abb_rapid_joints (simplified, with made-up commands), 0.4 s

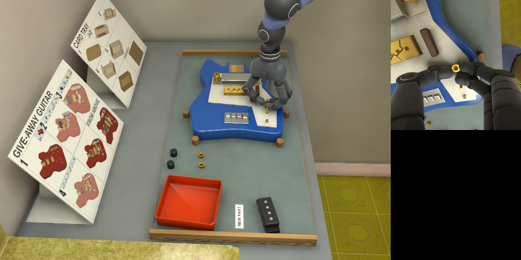R joints 121 46 -121 116 -74 15 -20, 686 -291 60, -1 0 -100, -100 8 1, 6, tips 0 -17 158, 15 15 160, -15 9 159. Torso joints 546. Base. Camera 490 762 911, 29 -68 -67, -93 -35 -5
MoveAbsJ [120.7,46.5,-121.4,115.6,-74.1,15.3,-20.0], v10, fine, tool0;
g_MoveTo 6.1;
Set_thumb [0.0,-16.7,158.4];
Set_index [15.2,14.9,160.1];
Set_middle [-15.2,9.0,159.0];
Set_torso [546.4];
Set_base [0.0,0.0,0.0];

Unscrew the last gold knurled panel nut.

MoveAbsJ [123.2,46.0,-124.7,116.6,-71.7,16.1,-61.5], v40, fine, tool0;
g_MoveTo 0.0;
Set_thumb [0.0,-12.7,156.4];
Set_index [15.2,9.8,158.2];
Set_middle [-15.2,8.0,159.0];
Set_torso [544.9];
